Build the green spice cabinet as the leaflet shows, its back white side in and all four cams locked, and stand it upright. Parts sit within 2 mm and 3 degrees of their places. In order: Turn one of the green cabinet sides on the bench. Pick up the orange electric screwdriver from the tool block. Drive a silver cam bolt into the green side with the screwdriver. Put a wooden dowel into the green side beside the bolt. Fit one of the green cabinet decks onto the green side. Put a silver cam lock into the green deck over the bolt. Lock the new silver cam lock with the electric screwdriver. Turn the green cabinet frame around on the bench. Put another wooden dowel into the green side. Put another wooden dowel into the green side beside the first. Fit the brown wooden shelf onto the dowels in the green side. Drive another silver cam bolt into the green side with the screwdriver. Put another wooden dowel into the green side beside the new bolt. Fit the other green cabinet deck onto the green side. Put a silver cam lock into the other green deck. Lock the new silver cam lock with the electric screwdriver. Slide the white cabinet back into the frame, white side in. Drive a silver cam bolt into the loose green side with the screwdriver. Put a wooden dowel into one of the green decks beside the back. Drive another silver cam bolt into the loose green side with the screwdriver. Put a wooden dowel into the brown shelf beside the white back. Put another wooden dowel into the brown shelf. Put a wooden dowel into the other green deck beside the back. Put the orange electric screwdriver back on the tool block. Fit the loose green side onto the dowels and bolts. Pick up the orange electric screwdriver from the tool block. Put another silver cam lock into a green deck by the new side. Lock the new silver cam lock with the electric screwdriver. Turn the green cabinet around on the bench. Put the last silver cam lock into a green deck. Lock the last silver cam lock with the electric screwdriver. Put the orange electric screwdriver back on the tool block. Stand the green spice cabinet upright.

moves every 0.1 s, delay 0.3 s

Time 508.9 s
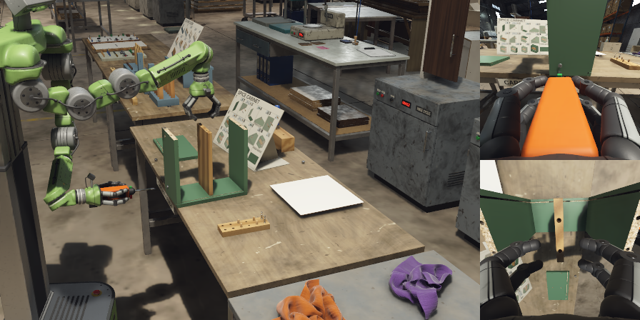C523 R459665759500600500408500460055t518465635i518535636m482536635r482464635e392621726 L383732732592508539539500408035t520524645i518474646m482475646r482526646e315693775

hold
hold
hold
hold
hold
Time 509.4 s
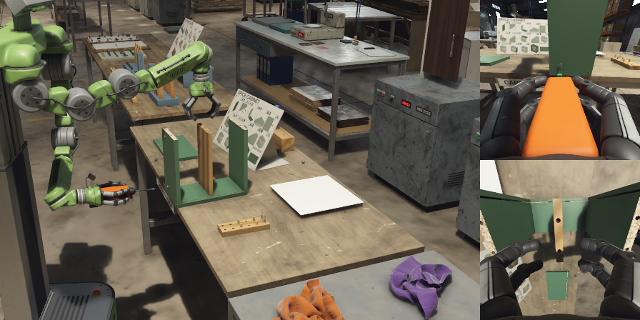C523 R459665759500600500408500461055t518465635i518535636m482536635r482464635e392622726 L383733732592508539539500408035t520524645i518474646m482475646r482526646e315693775

hold
R498505499
R498512499
R499522500
R499530500
R499535499
R499535499
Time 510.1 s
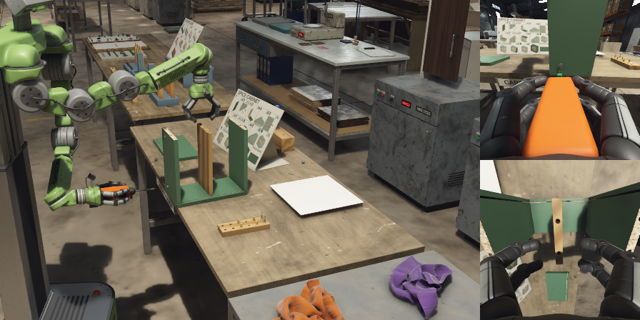C523 R459668759500600500408500460055t518465635i518535636m482536635r482464635e392624726 L383733732592508539539500408035t520524645i518474646m482475646r482526646e315693775

R498534500
R498533500
R499528499
R499523499
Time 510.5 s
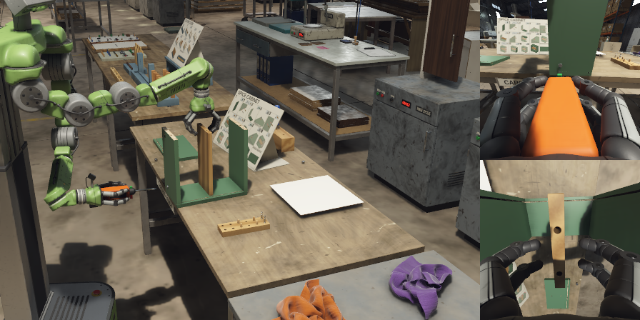C523 R459682759500600500408500460055t518465635i518535636m482536635r482464635e392635725 L383733732592508539539500408035t520524645i518474646m482475646r482526646e315693775

R499515500
R498510500
R498505500
hold
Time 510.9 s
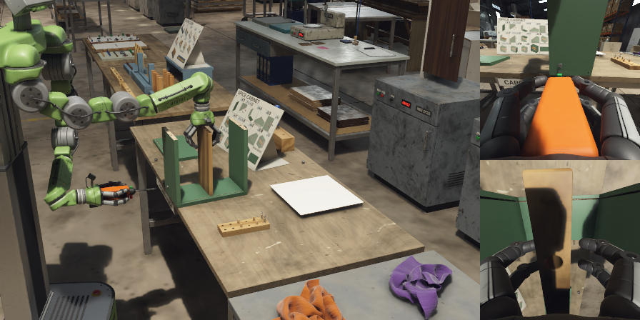C523 R459695759500600500408500460055t518465635i518535636m482536635r482464635e391643725 L383733732592508539539500408035t520524645i518474646m482475646r482526646e315693775

hold
hold
R498504499
R498507499
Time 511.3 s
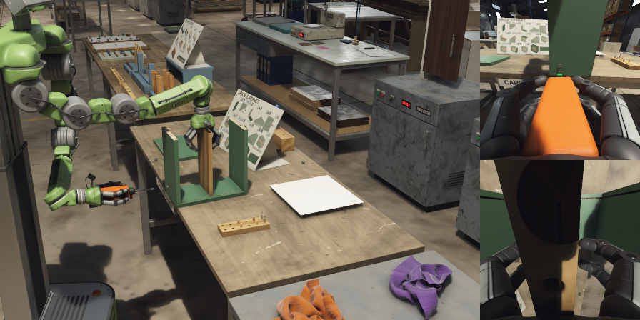C523 R459697759500600500408501461055t518465635i518535636m482536635r482464635e391645725 L383733732592507539539500408035t520524645i518474646m482475646r482526646e315693775

R498510499
R497512499
R497515499499500501500 L500500500
R497518499
